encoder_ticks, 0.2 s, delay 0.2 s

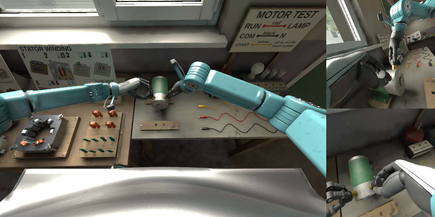R joints 54 26 -70 99 39 -77 126, 483 -36 910, 0 65 -76, 62 -60 -51, 19, tips 15 29 124, 25 64 126, 6 64 125. L joints 63 43 -97 83 10 21 74, 482 72 909, 1 -64 -77, -61 60 -51, 19, tips 16 -30 124, 24 -65 125, 6 -64 125. Torso joints 378. Base. Head 0 60. Camera 112 0 1418, 50 0 -87, 0 -100 0
2660,2348,1249,3175,2489,1176,3479,19,15,29,124,25,64,126,6,64,125,2764,2533,939,2994,2162,2286,2888,19,16,-30,124,24,-65,125,6,-64,125,378,0,0,2048,2047,2731

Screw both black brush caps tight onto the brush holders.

2698,2185,1374,2905,2693,916,3751,4,18,48,118,22,53,123,6,56,122,2813,2352,920,2614,1961,2805,2644,4,17,-52,117,22,-55,122,6,-55,121,378,0,0,2048,2048,2730
